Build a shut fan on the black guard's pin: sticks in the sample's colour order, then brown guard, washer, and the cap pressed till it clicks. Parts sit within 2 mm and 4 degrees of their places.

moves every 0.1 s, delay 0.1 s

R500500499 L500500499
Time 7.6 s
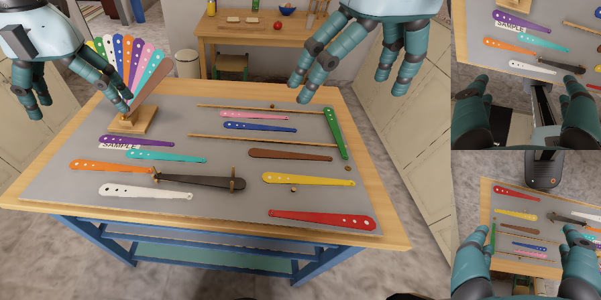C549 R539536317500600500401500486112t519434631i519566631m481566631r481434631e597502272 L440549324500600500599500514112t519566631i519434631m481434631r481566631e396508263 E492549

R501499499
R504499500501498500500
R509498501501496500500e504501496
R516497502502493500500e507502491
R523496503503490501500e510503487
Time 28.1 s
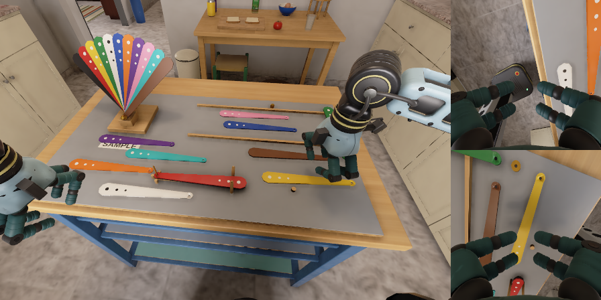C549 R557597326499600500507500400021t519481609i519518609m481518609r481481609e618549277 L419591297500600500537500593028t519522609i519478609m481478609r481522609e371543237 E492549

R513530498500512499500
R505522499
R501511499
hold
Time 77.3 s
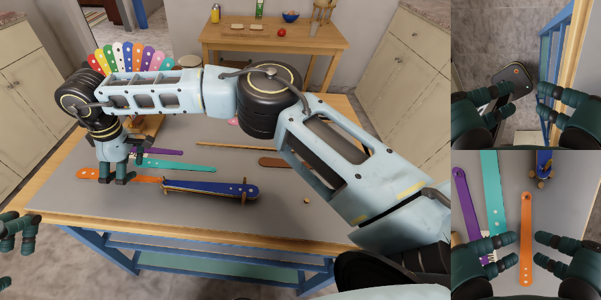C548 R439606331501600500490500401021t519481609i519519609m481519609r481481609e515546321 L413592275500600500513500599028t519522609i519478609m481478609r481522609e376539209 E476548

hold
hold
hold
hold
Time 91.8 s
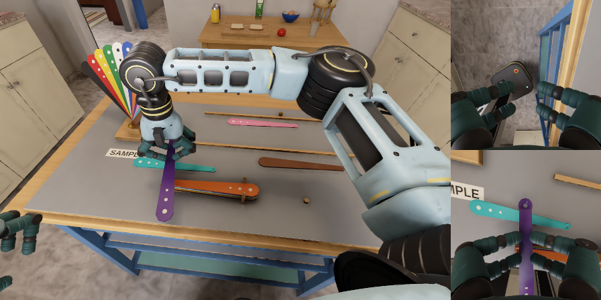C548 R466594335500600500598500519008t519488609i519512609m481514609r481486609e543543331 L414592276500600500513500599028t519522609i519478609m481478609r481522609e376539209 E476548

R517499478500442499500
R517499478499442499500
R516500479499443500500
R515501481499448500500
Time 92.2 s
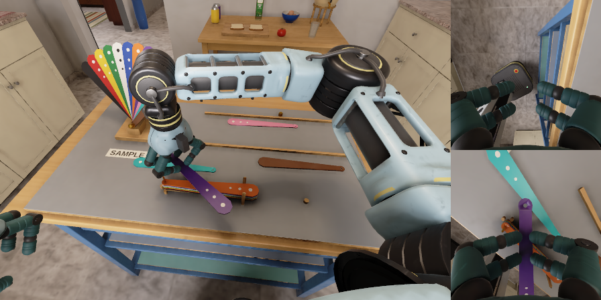C548 R472594327500600501558499582008t519488609i519512609m481514609r481486609e549543332 L414592276500600500513500599028t519522609i519478609m481478609r481522609e376539209 E476548

R513503484499456500500
R510507489500470499500
R506510494500484499500
R502509498500494500500
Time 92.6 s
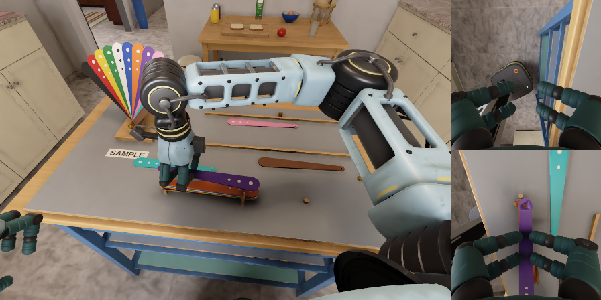C548 R476595323500600500516500599008t519488609i519512609m481514609r481486609e552545332 L414592276500600500513500599028t519522609i519478609m481478609r481522609e376539209 E476548

R501507499
R501504499
hold
hold
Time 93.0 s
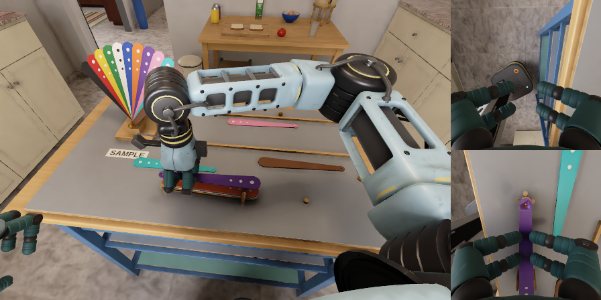C548 R476598322500600500510500599008t519488609i519512609m481514609r481486609e552546332 L414592276500600500513500599028t519522609i519478609m481478609r481522609e376539209 E476548

hold
R501501500
R500502500
R500505500
R501507500
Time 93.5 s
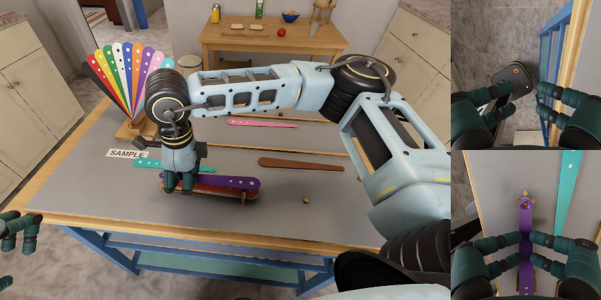C548 R476599322500600500510500599008t519488609i519512609m481514609r481486609e552546332 L414592276500600500513500599028t519522609i519478609m481478609r481522609e376539209 E476548

R501511500
R501514500
R501514499
R501511499i500496498m500495497r500505497
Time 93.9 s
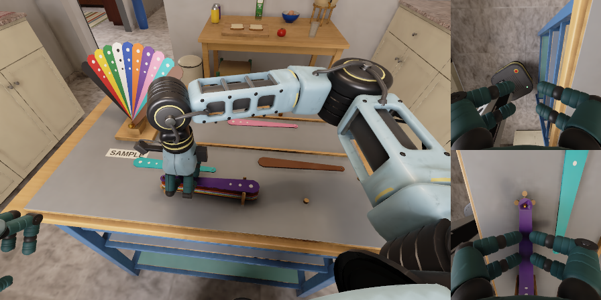C548 R476603322500600500511500599008t519488609i519512609m481514609r481486609e552548332 L414592276500600500513500599028t519522609i519478609m481478609r481522609e376539209 E476548

R501507499t500501499i500499499m500498499r500502499
Rt500499500i500501500m500501500r500499500
Rt500496500i500503500m500503500r500496500
Rt500495500i500505500m500505500r500495500
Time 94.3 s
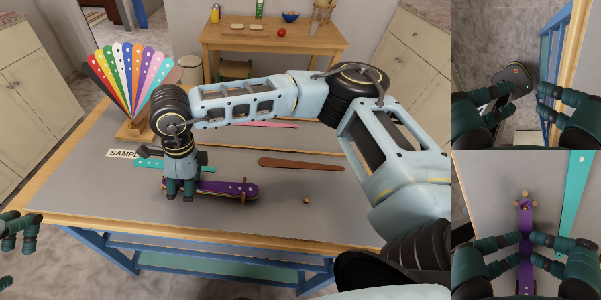C548 R476605322500600500510500599010t519487609i519513609m481515609r481485609e552549332 L414592276500600500513500599028t519522609i519478609m481478609r481522609e376539209 E476548

Rt500495500i500505500m500503500r500497500
R501500500m500502500r500498500
hold
hold
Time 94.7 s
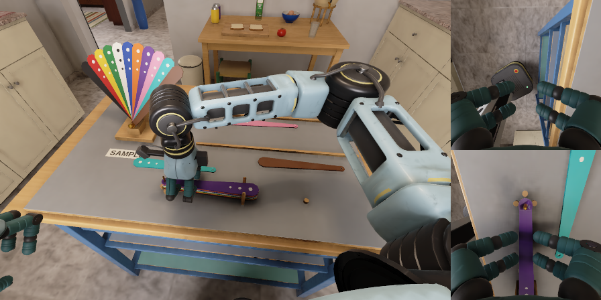C548 R476605322500600500510500599019t519482609i519517609m481518609r481482609e552549332 L414592276500600500513500599028t519522609i519478609m481478609r481522609e376539209 E476548

hold
R506492503500506500500t500501500i500498499m500498499r500502499
R512484509500514500500t500503499i500495498m500495498r500505498
R524473519500528500500t500501500i500499500m500498500r500502500
R534469528500541500500t500500501i500501501m500501501r500499501
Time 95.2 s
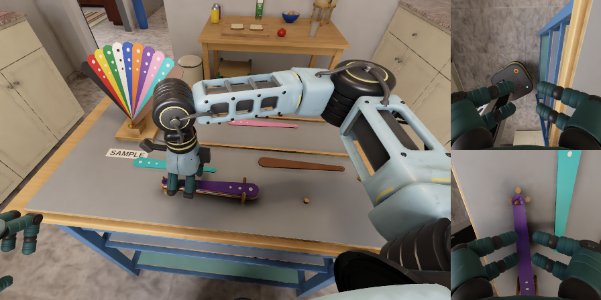C548 R478602324500600500520500598016t519483608i519515608m481515608r481484608e554548332 L414592276500600500513500599028t519522609i519478609m481478609r481522609e376539209 E476548

R542474534500551500500t500499501e539488493
R545484537500556500500e540492491
R546494539500558499500
R546498539500558499500
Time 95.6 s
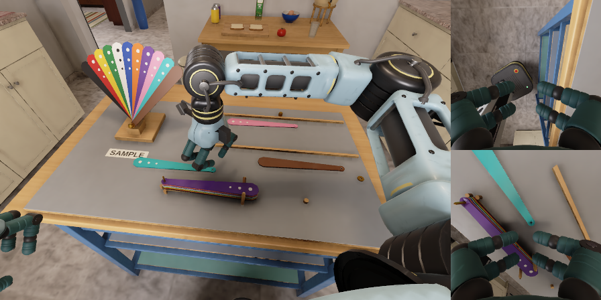C548 R493594338499600500577500564018t519483609i519517609m481517609r481483609e570545329 L414592276500600500513500599028t519522609i519478609m481478609r481522609e376539209 E476548

R546499539500558499500
R546499538500557500500
R546500538501557500500
R546500538501557499500
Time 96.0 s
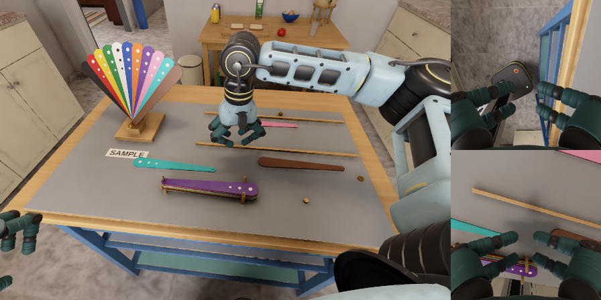C548 R507594349499600499600501510018t519483609i519517609m481517609r481483609e578545326 L414592276500600500513500599028t519522609i519478609m481478609r481522609e376539209 E476548

R546500539500558499500e520500489
R546500539500558499500e517499490
R546500539500558499500
R546500538501557499500
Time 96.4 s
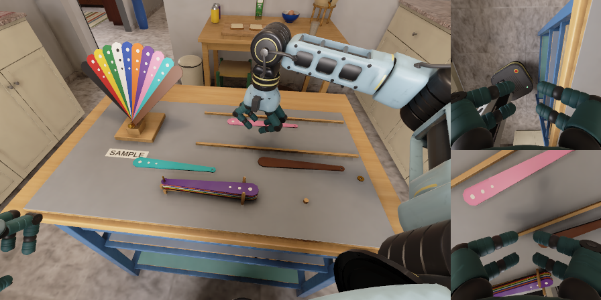C548 R524594365499600499578500438018t519483609i519517609m481517609r481483609e587546321 L413592276500600500513500599028t519522609i519478609m481478609r481522609e376539209 E476548

R545500538501557499500
R545501538501557499500
R542508536501554499500
R538517532500548499500
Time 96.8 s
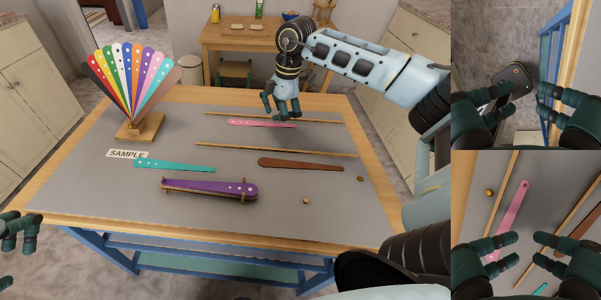C548 R539595378500600500522500403018t519483609i519517609m481517609r481483609e589547320 L413592276500600500513500599028t519522609i519478609m481478609r481522609e376539209 E476548

R527527523501535499500
R517532513501521499500
R507528506501510499500
R502520501
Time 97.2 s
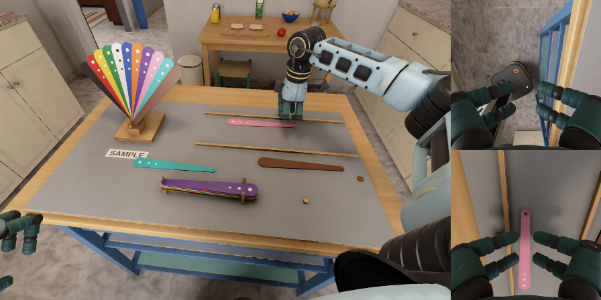C548 R547605384500600499490499401018t519483609i519517609m481517609r481483609e589550320 L413592276500600500513500599028t519522609i519478609m481478609r481522609e376539209 E476548

hold
R500504499
hold
hold
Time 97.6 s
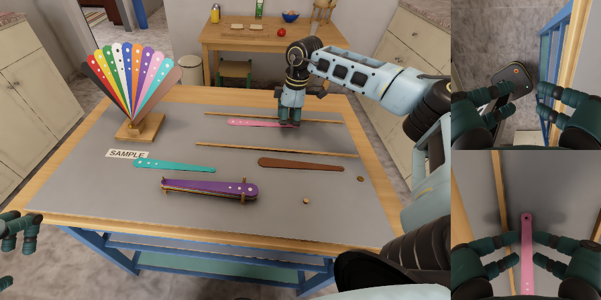C548 R547608384500600500489500401018t519483609i519517609m481517609r481483609e589551320 L413592276500600500513500599028t519522609i519478609m481478609r481522609e376539209 E476548

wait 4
R499499498
hold
hold
R500499499
hold
hold
R500502499
R500504498
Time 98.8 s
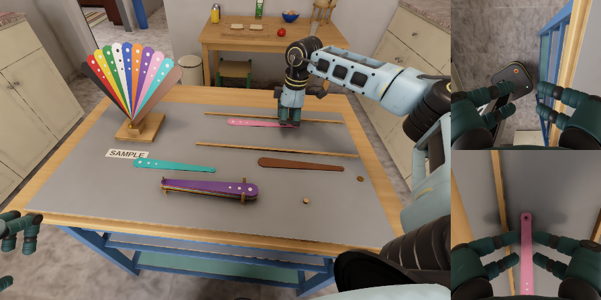C548 R547607384500600500489500401018t519483609i519517609m481517609r481483609e589551320 L413592276500600500513500599028t519522609i519478609m481478609r481522609e376539209 E476548

R500509498
R500513498
R500513499
R500510499t500505500i500495500m500495500r500505500
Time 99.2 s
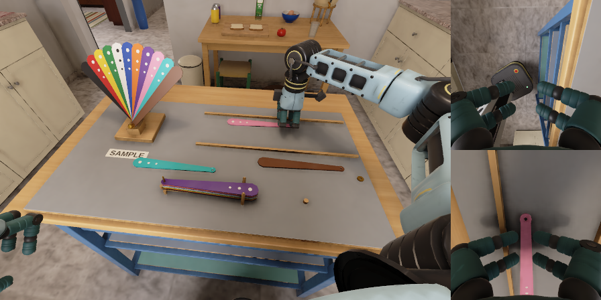C548 R546611384500600500489500401018t519483609i519517609m481517609r481483609e589552320 L413592276500600500513500599028t519522609i519478609m481478609r481522609e376539209 E476548

R500505499501500501500
Rt500505500i500495500m500495500r500505500
Rt500505500i500495500r500505500
Rt500505500i500495500m500501500r500499500
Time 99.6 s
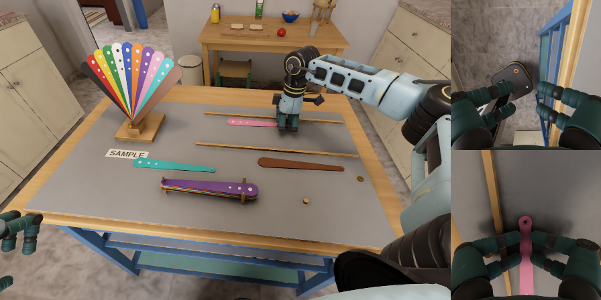C548 R546613384500600500489500401008t519488609i519512609m481513609r481487609e589552320 L414592276500600500513500599028t519522609i519478609m481478609r481522609e376539209 E476548

Rt500501500i500495500m500501500r500499500
Rt500501498i500498498m500497498r500502498
Rt500503497i500495496m500494497r500506497
Rt500505496i500494495m500492496r500508496
Rm500493496
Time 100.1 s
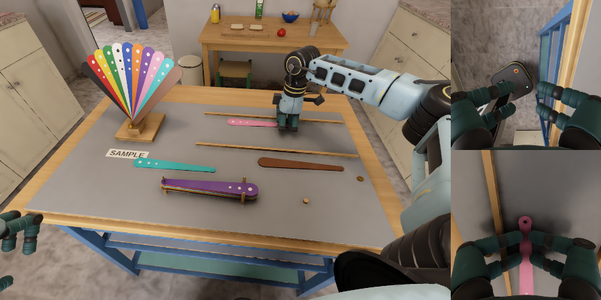C548 R546613384499600501489500401006t519489609i519511609m481513609r481487609e589552320 L413592276500600500513500599028t519522609i519478609m481478609r481522609e376539209 E476548

Rr500507496
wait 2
R500494499e498495501 Le500500501
R499484498500498499500
R492468493500490500500
R483457485500480500500
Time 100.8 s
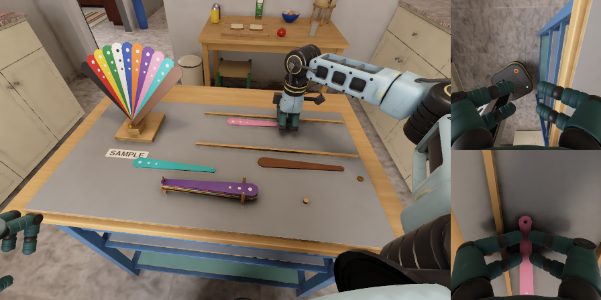C548 R546610384500600500490500400006t519489609i519511609m481513609r481487609e589550320 L413592276500600500513500599028t519522609i519478609m481478609r481522609e376539209 E476548

R471455476500466500500
R461462468500455499500
R455475463499447499500
R453487461499444500500
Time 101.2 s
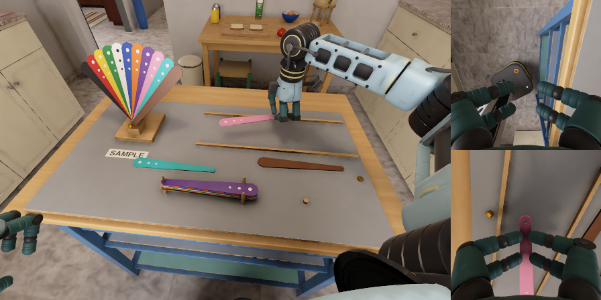C548 R536596376500600501530501405006t519489609i519511609m481513609r481487609e589547320 L413592276500600500513500599028t519522609i519478609m481478609r481522609e376539209 E476548

R452495460499442500500e488495507
R452499459499442500500
R452500459499442500500
R452500459499442500500
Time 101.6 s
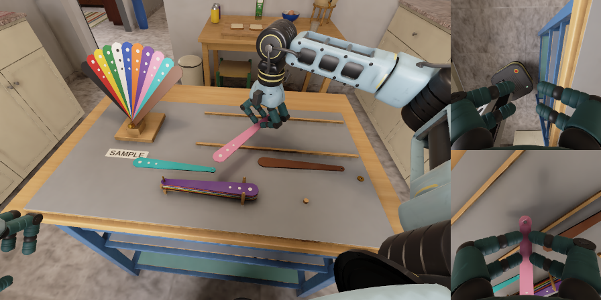C548 R522594365501600501578500437006t519489609i519511609m481513609r481487609e586546322 L414592276500600500513500599028t519522609i519478609m481478609r481522609e376539209 E476548

R451500460499442501500
R452500460499442501500
R452500460499443501500
R452499460499443500500e466495512
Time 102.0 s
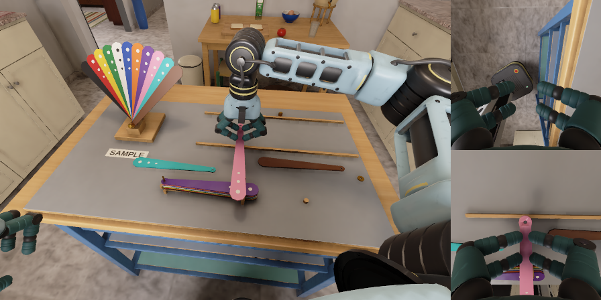C548 R504594349501600500600499509006t519489609i519511609m481513609r481487609e575545327 L414592276500600500513500599028t519522609i519478609m481478609r481522609e376539209 E476548

R452500460500443500500
R452499460500443500500
R453500460499443501500
R454500461499444501500
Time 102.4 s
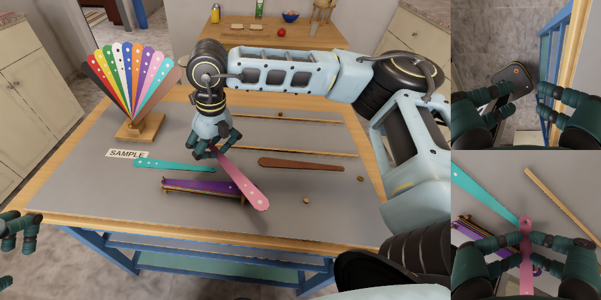C548 R487594336501600501572498570006t519489609i519511609m481513609r481487609e561544331 L414592276500600500513500599028t519522609i519478609m481478609r481522609e376539209 E476548

R457501464499448501500
R463503469499455500500
R475506479499470500500
R487509488500483501500
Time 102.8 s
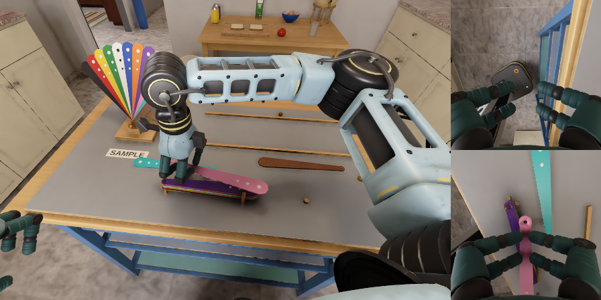C548 R473595324501600500520499598006t519489609i519511609m481513609r481487609e548545332 L414592276500600500513500599028t519522609i519478609m481478609r481522609e376539209 E476548

R496509495
R501507498500498501500
R502504499
hold
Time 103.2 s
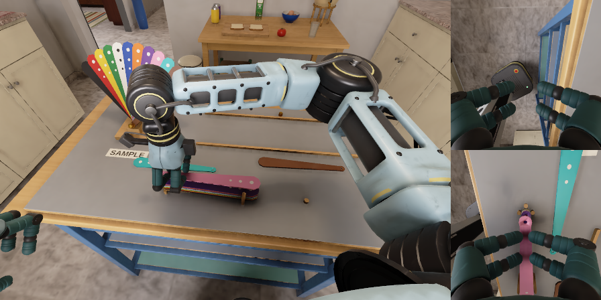C548 R471597322501600500511499599006t519489609i519511609m481513609r481487609e546546332 L414592276500600500513500599028t519522609i519478609m481478609r481522609e376539209 E476548

hold
hold
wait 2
Rt500504498i500493495m500492495
R502500500
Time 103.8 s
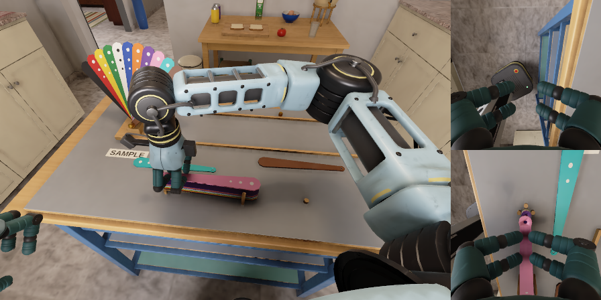C548 R471598322501600500511500599006t519489609i519511609m481513609r481487609e547546332 L414592276500600500513500599028t519522609i519478609m481478609r481522609e376539209 E476548

hold
hold
hold
R501500500500500498500
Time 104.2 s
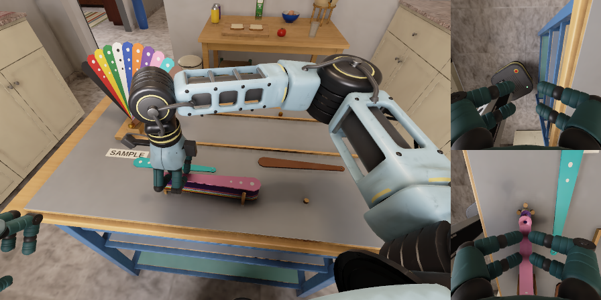C548 R471598323501600500511500599006t519489609i519511609m481512609r481487610e547546332 L414592276500600500513500599028t519522609i519478609m481478609r481522609e376539209 E476548

R501501500500500497500
R500504500500500497500
R501507500
R501510500
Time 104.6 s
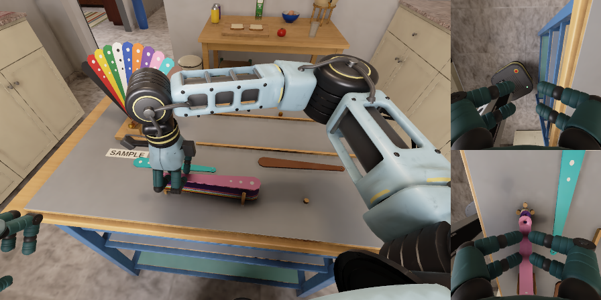C548 R471599323504600500511500599006t519489609i519511609m481512609r481487610e545546332 L414592276500600500513500599028t519522609i519478609m481478609r481522609e376539209 E476548

R501512500
R501512500
R501510499t500503498i500495496m500495496r500506497
R501507499t500501500i500498499m500498499r500502499
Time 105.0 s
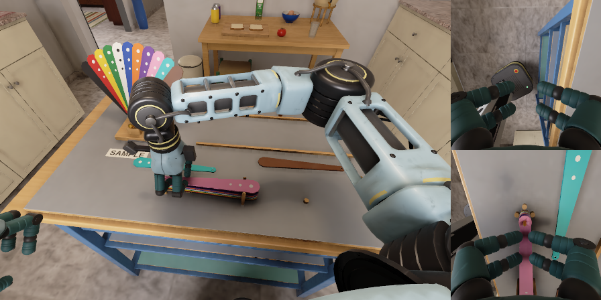C548 R471603323504600500511500599006t519489609i519511609m481512609r481487610e545548332 L414592276500600500513500599028t519522609i519478609m481478609r481522609e376539209 E476548

Rt500499500i500501500m500501500r500499500
Rt500497500i500504500m500504500r500496500
Rt500494500i500506500m500506500r500494500
Rm500504500r500496500
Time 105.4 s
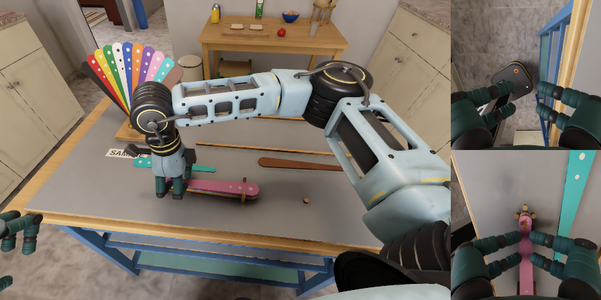C548 R471604323504600500511500599010t519487609i519513609m481514609r481485610e545549332 L414592276500600500513500599028t519522609i519478609m481478609r481522609e376539209 E476548

Ri500504500
hold
hold
R508492501500507500500t500499500i500502500m500502500r500499500 L506500507
R517484503500516500500 L512500517
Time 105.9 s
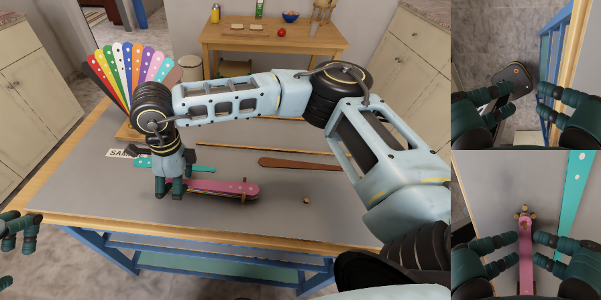C548 R471604323504600500511500599019t519482610i519518609m481517609r481482610e546549332 L414592276500600500513500599028t519522609i519478609m481478609r481522609e376538210 E476548

R533475506501531500500i500501500m500501500 L521500534e507474544
R545472508501543500500 L530501548
R554477510502552501500e553487494 L536501557
R557486511501555501500 L539502561
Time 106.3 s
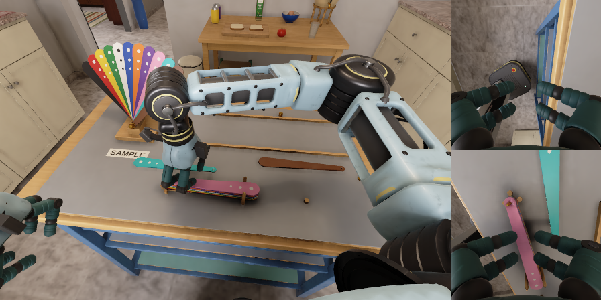C548 R480598325503600500540499592021t519482610i519519609m481519609r481481610e554546332 L419592285500600499513501599028t519522609i519478609m481478609r481522609e378532222 E476548

R558494510501557500500 L539502563
R558498510501558500500 L539502563
R558500510501558500500 L539502563
R558500510501558500500 L539502563
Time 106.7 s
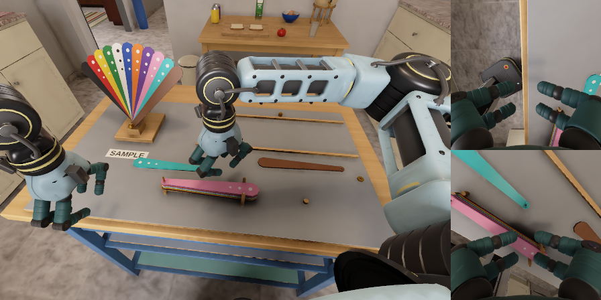C548 R498594328502600500588499548021t519482610i519519609m481519609r481481610e574545327 L431593306500600498513502599028t519522609i519478609m481478609r481522609e387526245 E476548

R558500510501557500500 L539502563
R558500510501557499500 L538504562
R558500510500558499500 L535512558
R558500510500558500500 L530521550
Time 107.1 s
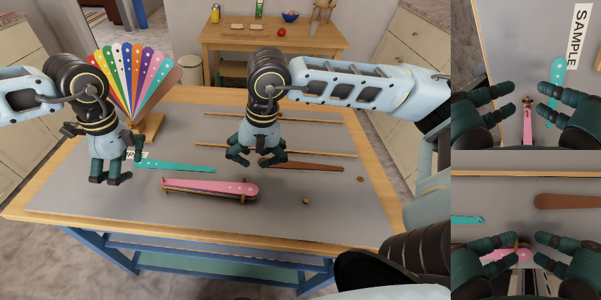C548 R520594333501600500597499475021t519482610i519519609m481519609r481481610e596548314 L445595330500600498513502599028t519522609i519478609m481478609r481522609e407530269 E476548

R557500510500558500500 L521529535
R557499510501558500500 L512531519
R557499510500558499500 L504526507
R556501510500557499500 L500518502
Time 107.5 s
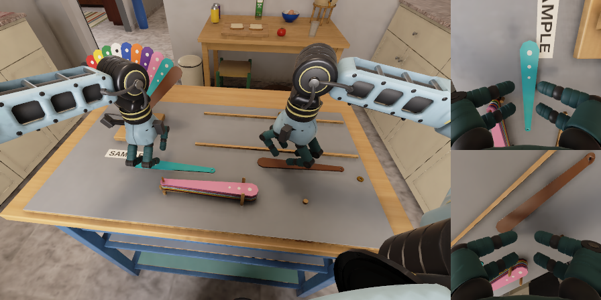C548 R539595337500600500559500419021t519482610i519519609m481519609r481481610e608550300 L452604342500600499513501599028t519522609i519478609m481478609r481522609e415537276 E476548

R553509509500553500500 L499510500
R548518508500548500500e515509468
R535527506500535499500e510509477 Le502498500
R521532503500521499500
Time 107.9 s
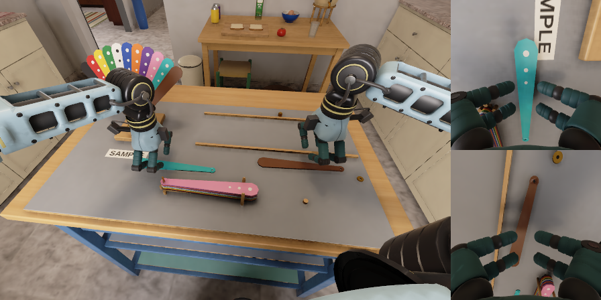C548 R555597340499600500508500400021t519482610i519519609m481519609r481481610e613552290 L453607343500600500513500599028t519522609i519478609m481478609r481522609e416539277 E476548

R508527501
R502519499
R500510498
hold
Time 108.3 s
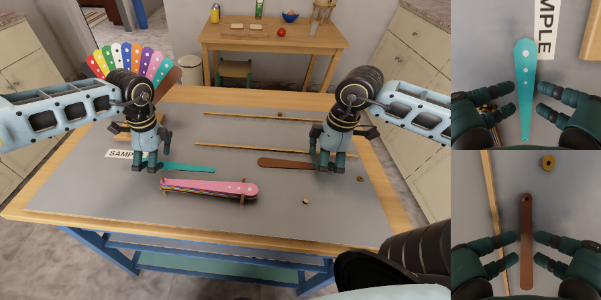C548 R561607341500600500490500401021t519482610i519519609m481519609r481481610e615554287 L452608343500600500513500599028t519522609i519478609m481478609r481522609e416538276 E476548

hold
hold
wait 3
R498499499500501500500 L498500498
hold
